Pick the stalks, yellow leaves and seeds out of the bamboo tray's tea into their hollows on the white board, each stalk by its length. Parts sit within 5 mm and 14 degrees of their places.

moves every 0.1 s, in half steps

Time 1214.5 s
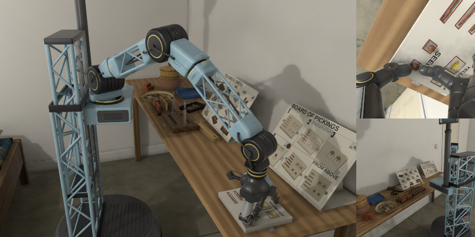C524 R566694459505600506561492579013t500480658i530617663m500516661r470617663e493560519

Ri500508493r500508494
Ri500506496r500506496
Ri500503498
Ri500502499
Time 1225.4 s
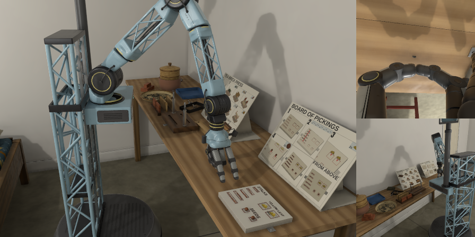C524 R543692537503600494538493408000t500490658i530613666m500509661r470613666e505525590

R504504501500474500500t500499499i500503498m500499498r500503498
R507506502500448500500t500494500i500508494m500505499r500508494
R507506502500436500500t500491500i500511492m500508499r500511492
R505504503500432500500m500508500
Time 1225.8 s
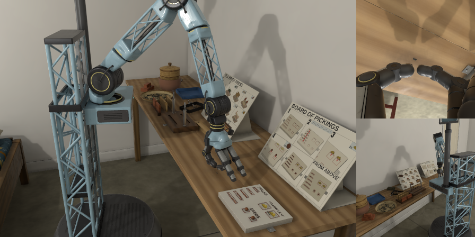C524 R544694537504600494568493427007t500484658i530623659m500514660r470623659e503524584

R505504503502432499500m500505500
R505506503501434498500t500498500i500501499m500502500r500501499
R504508501501434498500t500501500m500499500
R502508501502434499500t500501500m500499500r500502498
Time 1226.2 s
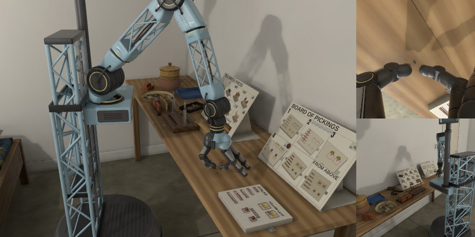C524 R545695538506600498595493468012t500481658i530623658m500517660r470623659e499524574

R502508499500434500500i500502498
R502508499499436498500
R501512502501448498500
R500516500502464499500
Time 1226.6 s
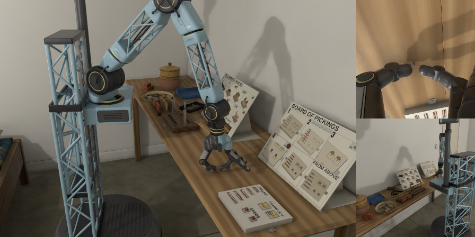C524 R545697538507600500599493509011t500482658i530623659m500516660r470623659e496525565

R500518500500482500500
R501514502500494500500r500503497
R498510501
R499508498
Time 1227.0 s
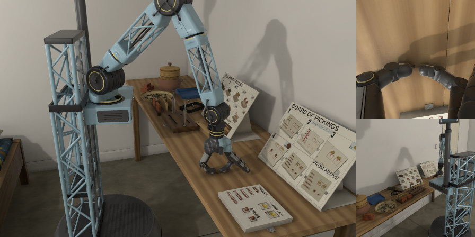C524 R545700538507600501599493515011t500482658i530623659m500516660r470623659e497527562

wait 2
Rt500499500
hold
R498500501t500501500i500502498m500498500r500502498
Rt500505500m500495500
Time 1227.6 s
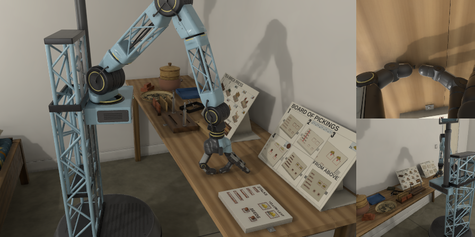C524 R545700538507600501599493514010t500482657i530622659m500515660r470622660e498527562

R497502503m500495500
Rm500495500
Rt500504501m500495500
Rt500503501m500495500
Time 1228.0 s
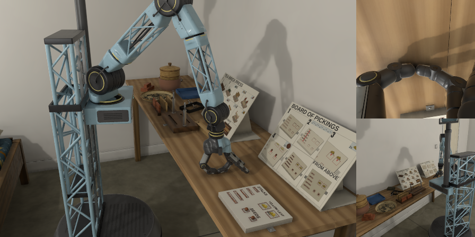C524 R545700538507600501599493514000t500487658i530622659m500509660r470621660e498527562

Rt500503501
Rt500504500m500495499
R502500499t500504500m500494499
R502494499t500505500
